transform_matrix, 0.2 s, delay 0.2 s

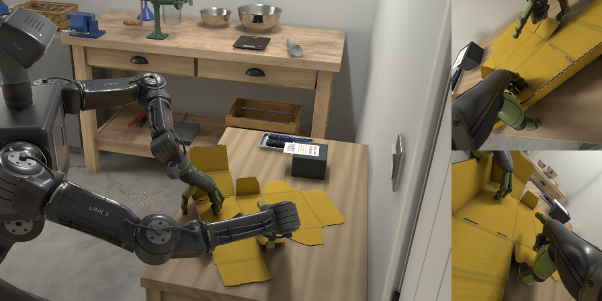R 614 -123 23, 3 24 -97, 12 96 24, 66, tips 13 13 108, 27 144 97, 6 44 74, -10 40 66, -21 39 60. L 457 25 18, -4 -4 -100, -100 3 4, 72, tips 15 -2 124, 20 -89 125, 3 -88 124, -13 -84 122, -26 -83 111. Base. Camera 308 -1211 871, 15 87 -47, 99 -16 3
right matrix: -0.993 0.116 0.031 0.614 0.120 0.964 0.237 -0.123 -0.002 0.239 -0.971 0.023; gripper: 0.066; thumb: 0.013 0.013 0.108; index: 0.027 0.144 0.097; middle: 0.006 0.044 0.074; ring: -0.010 0.040 0.066; little: -0.021 0.039 0.060
left matrix: -0.029 -0.999 -0.042 0.457 -0.999 0.031 -0.036 0.025 0.037 0.041 -0.998 0.018; gripper: 0.072; thumb: 0.015 -0.002 0.124; index: 0.020 -0.089 0.125; middle: 0.003 -0.088 0.124; ring: -0.013 -0.084 0.122; little: -0.026 -0.083 0.111
base: 0.000 0.000 0.000

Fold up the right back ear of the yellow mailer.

right matrix: -0.993 0.114 0.021 0.612 0.116 0.982 0.150 -0.098 -0.004 0.152 -0.988 0.042; gripper: 0.061; thumb: 0.016 0.017 0.106; index: 0.027 0.143 0.097; ring: -0.010 0.040 0.065; little: -0.021 0.039 0.059
left matrix: -0.035 -0.996 -0.084 0.452 -0.999 0.038 -0.030 0.024 0.033 0.083 -0.996 0.003; gripper: 0.070; thumb: 0.015 -0.003 0.124; index: 0.021 -0.088 0.125; middle: 0.004 -0.088 0.125; little: -0.028 -0.086 0.110
